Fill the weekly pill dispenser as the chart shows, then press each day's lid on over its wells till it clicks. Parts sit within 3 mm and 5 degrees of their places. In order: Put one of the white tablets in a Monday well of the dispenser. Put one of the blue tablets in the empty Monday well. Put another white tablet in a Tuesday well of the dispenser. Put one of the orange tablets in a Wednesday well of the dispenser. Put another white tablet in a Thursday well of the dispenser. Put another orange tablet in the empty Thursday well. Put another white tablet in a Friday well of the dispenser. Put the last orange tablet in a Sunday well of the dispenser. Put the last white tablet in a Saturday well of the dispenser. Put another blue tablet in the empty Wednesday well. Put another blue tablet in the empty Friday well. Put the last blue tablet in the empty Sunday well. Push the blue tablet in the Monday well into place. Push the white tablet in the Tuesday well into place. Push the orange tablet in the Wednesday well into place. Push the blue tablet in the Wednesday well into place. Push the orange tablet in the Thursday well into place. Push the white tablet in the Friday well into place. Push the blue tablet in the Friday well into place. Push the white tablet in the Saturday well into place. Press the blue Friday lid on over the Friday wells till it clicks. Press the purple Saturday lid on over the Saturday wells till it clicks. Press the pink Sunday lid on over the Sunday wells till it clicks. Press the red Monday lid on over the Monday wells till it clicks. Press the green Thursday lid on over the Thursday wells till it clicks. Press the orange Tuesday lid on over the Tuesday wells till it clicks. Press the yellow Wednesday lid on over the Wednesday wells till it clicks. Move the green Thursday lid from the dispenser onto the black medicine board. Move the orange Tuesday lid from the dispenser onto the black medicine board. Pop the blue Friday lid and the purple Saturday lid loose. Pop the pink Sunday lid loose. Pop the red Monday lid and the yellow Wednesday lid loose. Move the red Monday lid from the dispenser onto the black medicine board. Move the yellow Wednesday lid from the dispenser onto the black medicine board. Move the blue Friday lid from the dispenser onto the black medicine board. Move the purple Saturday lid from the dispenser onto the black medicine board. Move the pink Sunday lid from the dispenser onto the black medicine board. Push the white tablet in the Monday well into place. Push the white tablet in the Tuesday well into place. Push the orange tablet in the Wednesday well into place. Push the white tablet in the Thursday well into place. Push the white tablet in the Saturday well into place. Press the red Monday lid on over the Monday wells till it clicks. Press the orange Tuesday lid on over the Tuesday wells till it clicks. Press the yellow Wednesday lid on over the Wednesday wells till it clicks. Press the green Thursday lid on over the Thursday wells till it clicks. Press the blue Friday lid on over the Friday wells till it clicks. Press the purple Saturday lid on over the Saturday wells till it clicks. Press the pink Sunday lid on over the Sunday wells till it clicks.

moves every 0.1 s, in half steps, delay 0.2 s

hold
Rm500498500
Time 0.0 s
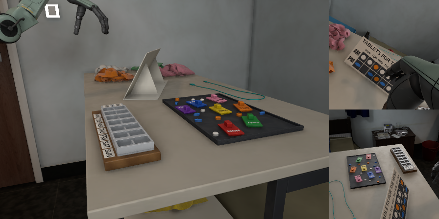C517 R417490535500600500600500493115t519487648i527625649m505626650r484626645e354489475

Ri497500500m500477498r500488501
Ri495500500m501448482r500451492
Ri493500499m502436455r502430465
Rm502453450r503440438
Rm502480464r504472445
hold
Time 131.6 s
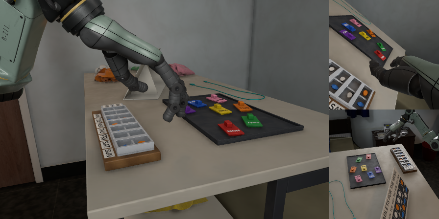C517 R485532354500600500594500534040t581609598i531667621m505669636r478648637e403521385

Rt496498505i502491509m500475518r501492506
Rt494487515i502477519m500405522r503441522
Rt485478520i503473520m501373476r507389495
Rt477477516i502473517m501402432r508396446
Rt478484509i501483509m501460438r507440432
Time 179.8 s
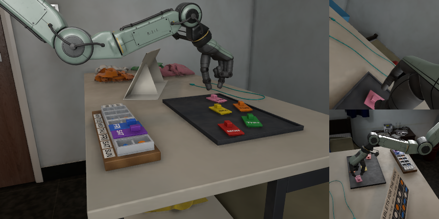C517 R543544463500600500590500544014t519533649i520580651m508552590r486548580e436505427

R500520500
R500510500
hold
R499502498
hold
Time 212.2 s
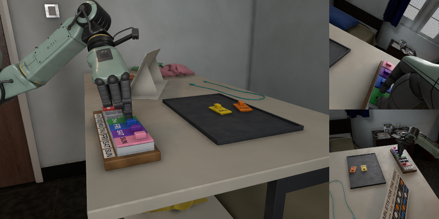C517 R475543390515599505525501403001t519541648i522568650m508554576r486551568e380530413

hold
hold
Rt502513496r500501500
Rt501506498i501493498
R500498500t501500500i500501500r500499500
Rt500499500r500499500
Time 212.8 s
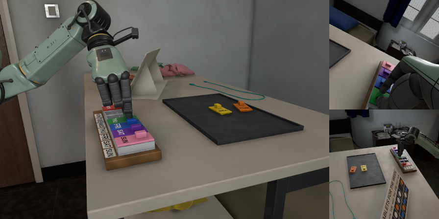C517 R475543390516599504525500403002t519541648i522568650m508554576r486552568e380530413

Ri500501500
R499490498t500499500i500501500
R503480500500498500500t500498500i500502500
R523478513500488500500t500495500i499507500m500500502r500499503
R545480526500478497500t501494500i499508500m500501505r500499506
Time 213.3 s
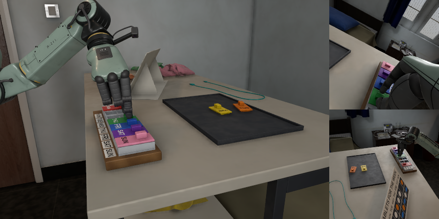C517 R475541390516599504525500403004t519539648i522570650m508554576r486551568e381530413

R561486533502472496500t501496500m500499506r500499506
R571490539502468496500m500498509r500499507
R575494541502466496500m500499507r500499506
R576496542502464496500i500501500m500501504r500499505
R578498541504464495500m500500503
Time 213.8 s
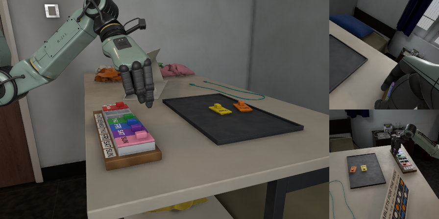C517 R490536398517598509547500412013t520533648i521578650m508552584r486549576e392528414

R578498541504466495500
R576500539504466495500
R575500541505464496500m499500501
R575502541505464496500
R576504539505466496500m500500501
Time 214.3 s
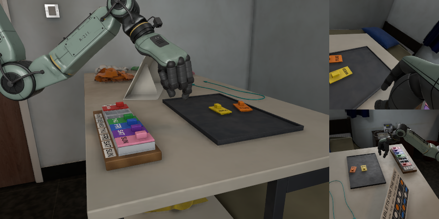C517 R511536410515597516574500432014t520533648i521579650m508552589r486548579e405524414

R576504539505466496500
R578504541506466495500
R578506541506466495500
R576508539505466496500
R576508539505466496500
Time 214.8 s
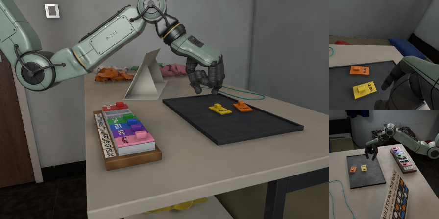C517 R533537421510596525592501460014t520533648i521579650m508552589r486548579e420517414

R576510539505466496500
R571512536505468496500
R566514532506472498500
R551514526504478499500
R538512519503484498500
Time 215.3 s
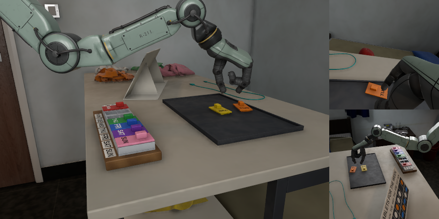C517 R553539432502595531600500491014t520533648i521579650m508552589r486548579e439503413

R521510511502490496500
hold
R498502501500500500500
hold
hold
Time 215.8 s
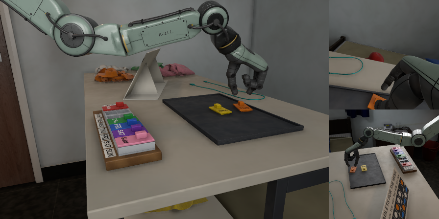C517 R560542436500595533600499502014t520533648i521579650m508552589r486548579e444498412

R500514500
R501528502
R498532501
R498528501
R500522500
